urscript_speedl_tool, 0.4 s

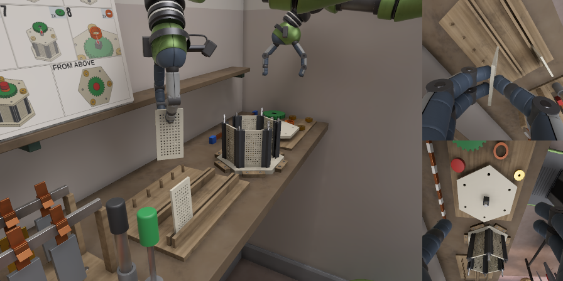R 232 148 981, -7 98 -20, 94 0 -33, 100, tips 0 -59 145, 12 58 147, -12 57 146. L -80 148 522, -8 99 8, 31 10 -95, 0, tips 0 8 145, 12 -8 146, -12 -8 146. Base. Camera 351, -1 36 93, 100 3 0

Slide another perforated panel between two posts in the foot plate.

speedl(in_tool([0.001, 0.000, 0.000, 0.00, 0.00, 0.00]), a=5) # right
rq_move(53) # right
set_thumb([0.000, 0.000, 0.000]) # right
set_index([0.000, 0.000, 0.000]) # right
set_middle([0.000, 0.000, 0.000]) # right
speedl(in_tool([0.141, -0.201, -0.060, 0.00, 0.20, 1.89]), a=5) # left
rq_move(255) # left
set_thumb([0.000, 0.000, 0.000]) # left
set_index([0.000, 0.000, 0.000]) # left
set_middle([0.000, 0.000, 0.000]) # left
set_base([0.000, 0.000, 0.000])
